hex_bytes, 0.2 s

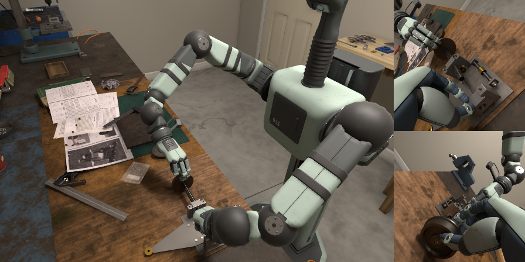R -45 582 553, 13 95 -27, 56 -30 -77, 11, tips 18 28 105, 20 52 104, 5 50 102, -8 34 55. L 32 596 370, -1 100 0, 46 0 -89, 0, tips 15 -29 103, 15 -45 104, 5 -38 52, -9 -36 47. Base. Camera 1544, 0 60 80, 100 0 0

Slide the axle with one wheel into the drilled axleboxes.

801805802800800800FFF8008008008008008008008008008008008008018007FA800800800FFF800800800800800800800800800800800800800800800
